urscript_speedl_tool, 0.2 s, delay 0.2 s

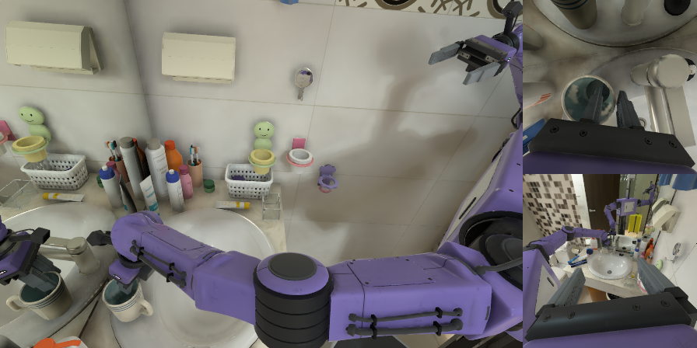R 467 134 638, -90 29 -32, -38 -17 91, 94. L -277 606 334, -31 95 4, 34 7 94, 28. Camera 684, 4 61 79, 100 -7 0

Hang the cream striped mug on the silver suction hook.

speedl(in_tool([0.000, 0.000, 0.000, 0.00, 0.00, 0.00]), a=5) # right
rq_move(0) # right
speedl(in_tool([-0.002, -0.002, 0.001, 0.00, 0.00, 0.00]), a=5) # left
rq_move(255) # left
